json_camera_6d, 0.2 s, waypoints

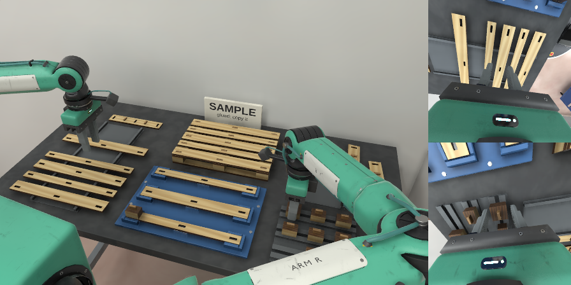R 205 167 941, 1 80 60, 30 -57 76, 50. L -341 0 1009, 2 80 60, -30 58 -76, 34. Base. Camera 731, -1 -80 -60
{"right": {"position": [0.205, 0.167, 0.941], "rotation": [-0.954, -0.172, 0.247, 0.301, -0.574, 0.761], "gripper": 0.050}, "left": {"position": [-0.341, 0.000, 1.009], "rotation": [0.953, 0.168, -0.251, -0.301, 0.580, -0.757], "gripper": 0.034}, "base": [0.000, 0.000, 0.000]}

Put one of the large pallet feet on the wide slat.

{"right": {"position": [0.205, 0.167, 0.940], "rotation": [-0.953, -0.172, 0.248, 0.301, -0.574, 0.761], "gripper": 0.010}, "left": {"position": [-0.340, 0.000, 1.009], "rotation": [0.953, 0.167, -0.251, -0.301, 0.580, -0.757], "gripper": 0.034}, "base": [0.000, 0.000, 0.000]}
